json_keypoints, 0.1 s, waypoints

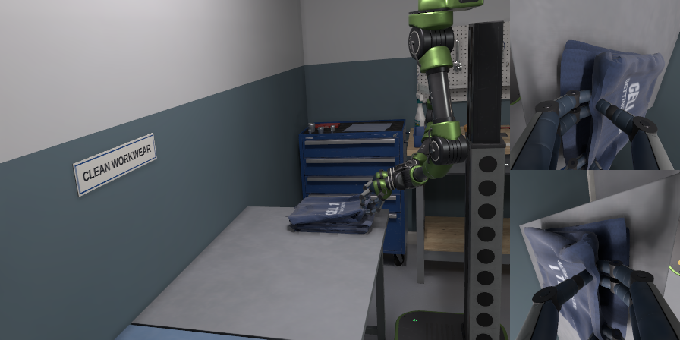R 340 -66 80, 60 -2 -80, -80 1 -60, 1, tips 0 -9 142, 12 9 145, -12 9 144. L 342 62 80, 60 -1 -80, 80 -1 60, 0, tips 0 8 142, 12 -10 145, -12 -8 144. Base. Camera 119 2113 805, 31 -92 -25, -95 -30 -9
{"right": {"points": [267.7, -64.3, 175.6, 348.2, -66.6, 86.1, 331.6, -66.3, 73.6], "thumb": [0.0, -8.8, 142.2], "index": [11.5, 9.1, 144.7], "middle": [-11.5, 8.9, 144.4]}, "left": {"points": [270.2, 63.3, 175.6, 350.4, 62.1, 85.8, 334.3, 62.3, 73.7], "thumb": [0.0, 8.2, 141.8], "index": [11.5, -10.0, 144.6], "middle": [-11.5, -8.2, 143.9]}, "base": [0.0, 0.0, 0.000]}

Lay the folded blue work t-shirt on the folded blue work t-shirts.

{"right": {"points": [250.5, -64.1, 163.4, 342.3, -66.5, 85.5, 328.1, -66.2, 71.4], "thumb": [0.0, 15.3, 127.1], "index": [11.5, -11.0, 134.8], "middle": [-11.5, -11.5, 133.8]}, "left": {"points": [252.0, 63.2, 163.4, 343.8, 61.8, 85.4, 329.6, 62.0, 71.3], "thumb": [0.0, -14.8, 128.4], "index": [11.5, 10.2, 135.4], "middle": [-11.5, 9.5, 135.2]}, "base": [0.0, -0.3, 0.000]}
